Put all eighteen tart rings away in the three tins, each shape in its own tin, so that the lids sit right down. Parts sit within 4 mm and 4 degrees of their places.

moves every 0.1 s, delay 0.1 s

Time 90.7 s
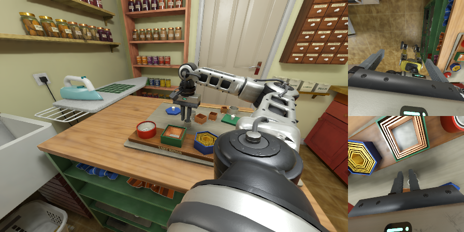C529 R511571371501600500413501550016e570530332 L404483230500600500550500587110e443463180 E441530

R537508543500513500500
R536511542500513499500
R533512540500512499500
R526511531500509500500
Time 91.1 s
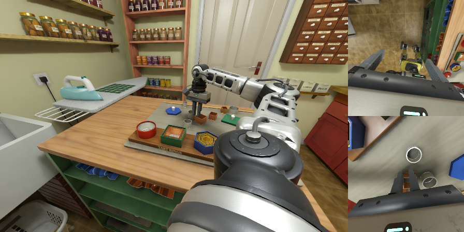C529 R527575389501600499425502566016e568530333 L404483230500600500550500587110e443463180 E441530

R517508521500506500500
R508504510
hold
hold
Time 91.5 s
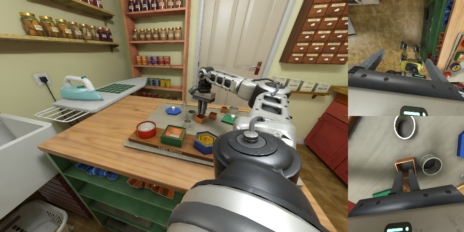C529 R533578397501600498430502571016e566530335 L404483230500600500550500587110e443463180 E441530

hold
R500513501
R499525501
R499522500
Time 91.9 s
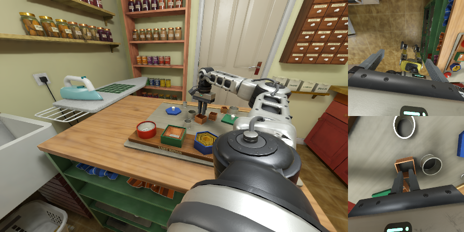C529 R533580397501600499430502571016e567530335 L404483230500600500550500587110e443463180 E441530

R500512500500500500513
R500505500
R500502500
R500502499500500500500
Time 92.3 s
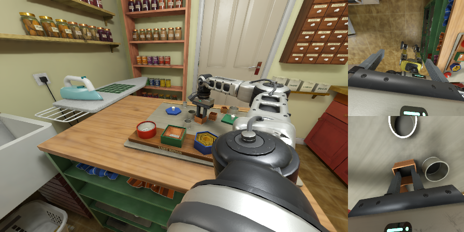C529 R533586397501600499430502571028e567530335 L404483230500600500550500587110e443463180 E441530

hold
hold
hold
R500478500
